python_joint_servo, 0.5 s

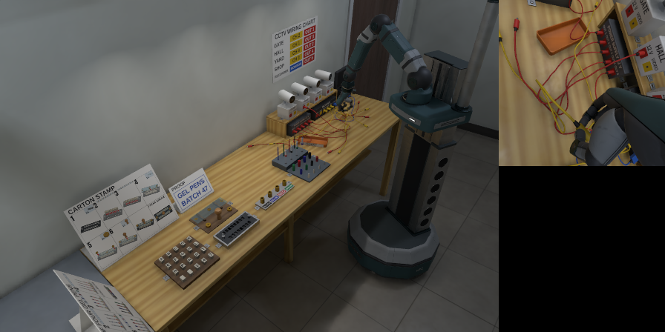R joints 76 47 113 13 -47, 149 -423 132, -50 19 -85, 71 -47 -52, 0, tips 17 35 106, 19 56 108, 7 45 63. Torso joints 778. Base. Camera 1374 1298 1243, -25 -77 -59, -93 35 -6
arm.servo_j([1.331, 0.813, 1.964, 0.226, -0.813])
arm.gripper.move(0.000)
arm.move_thumb(0.017, 0.035, 0.106)
arm.move_index(0.019, 0.056, 0.108)
arm.move_middle(0.007, 0.045, 0.063)
torso.move(0.778)
base.move(0.000, 0.000, 0.000)

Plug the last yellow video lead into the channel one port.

arm.servo_j([1.319, 0.857, 1.873, 0.125, -1.483])
arm.move_thumb(0.019, 0.051, 0.098)
arm.move_index(0.022, 0.042, 0.099)
